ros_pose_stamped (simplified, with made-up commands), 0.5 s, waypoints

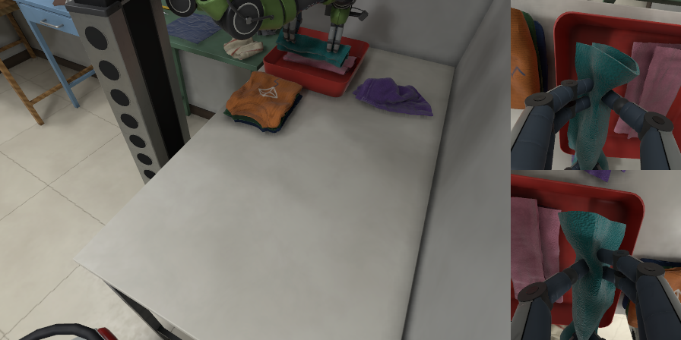R 463 296 152, 0 0 -100, 4 -100 0, 8, tips 0 -15 145, 12 9 147, -12 10 146. L 315 325 152, 0 0 -100, 17 98 0, 9, tips 0 15 144, 12 -11 146, -12 -12 146. Base. Camera 509 -736 659, -20 62 -76, 95 30 0
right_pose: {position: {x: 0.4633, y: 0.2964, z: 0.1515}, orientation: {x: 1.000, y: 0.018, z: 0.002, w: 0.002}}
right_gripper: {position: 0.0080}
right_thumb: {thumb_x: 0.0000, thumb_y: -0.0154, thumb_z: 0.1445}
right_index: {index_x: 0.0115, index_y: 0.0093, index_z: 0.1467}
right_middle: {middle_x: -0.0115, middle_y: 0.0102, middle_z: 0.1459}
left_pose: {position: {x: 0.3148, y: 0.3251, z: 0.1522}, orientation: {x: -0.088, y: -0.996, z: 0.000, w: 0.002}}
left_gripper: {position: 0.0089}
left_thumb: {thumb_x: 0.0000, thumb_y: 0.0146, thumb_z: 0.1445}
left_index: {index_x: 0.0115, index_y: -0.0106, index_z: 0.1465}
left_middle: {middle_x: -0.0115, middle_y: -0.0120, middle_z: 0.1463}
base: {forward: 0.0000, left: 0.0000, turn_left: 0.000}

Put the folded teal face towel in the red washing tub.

right_pose: {position: {x: 0.4644, y: 0.2955, z: 0.1024}, orientation: {x: 1.000, y: 0.014, z: 0.001, w: 0.001}}
right_gripper: {position: 0.0008}
right_thumb: {thumb_x: 0.0000, thumb_y: -0.0046, thumb_z: 0.1405}
right_index: {index_x: 0.0115, index_y: -0.0006, index_z: 0.1427}
right_middle: {middle_x: -0.0115, middle_y: 0.0020, middle_z: 0.1428}
left_pose: {position: {x: 0.3148, y: 0.3251, z: 0.1033}, orientation: {x: -0.091, y: -0.996, z: -0.001, w: 0.002}}
left_gripper: {position: 0.0000}
left_thumb: {thumb_x: 0.0000, thumb_y: 0.0033, thumb_z: 0.1400}
left_index: {index_x: 0.0115, index_y: -0.0015, index_z: 0.1429}
left_middle: {middle_x: -0.0115, middle_y: -0.0016, middle_z: 0.1428}
base: {forward: -0.0003, left: -0.0006, turn_left: 0.001}
